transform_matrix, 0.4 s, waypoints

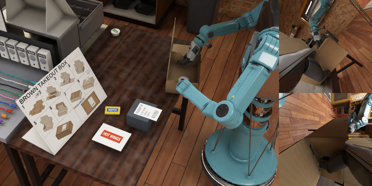R 478 -56 800, 68 7 -73, -17 98 -6, 0, tips 17 38 124, 21 50 125, 4 49 123. L 404 168 800, 23 -18 -96, -24 94 -24, 4, tips 14 -39 122, 20 -58 124, 4 -59 124. Base. Camera 113 1455 2078, 26 -66 -71, -92 -39 2
right matrix: -0.715 -0.170 0.678 0.478 -0.166 0.984 0.072 -0.056 -0.679 -0.061 -0.731 0.800; gripper: 0.000; thumb: 0.017 0.038 0.124; index: 0.021 0.050 0.125; middle: 0.004 0.049 0.123
left matrix: -0.945 -0.236 0.228 0.404 -0.279 0.943 -0.182 0.168 -0.173 -0.235 -0.956 0.800; gripper: 0.004; thumb: 0.014 -0.039 0.122; index: 0.020 -0.058 0.124; middle: 0.004 -0.059 0.124
base: 0.000 0.000 0.000

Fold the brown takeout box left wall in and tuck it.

right matrix: -0.739 -0.142 0.659 0.472 -0.150 0.988 0.045 -0.066 -0.657 -0.065 -0.751 0.796; thumb: 0.018 0.064 0.112; index: 0.019 0.034 0.117; middle: 0.005 0.045 0.121
left matrix: -0.905 -0.193 0.380 0.409 -0.219 0.975 -0.027 0.166 -0.366 -0.107 -0.925 0.799; gripper: 0.000; thumb: 0.017 -0.057 0.115; index: 0.020 -0.046 0.119; middle: 0.005 -0.052 0.121
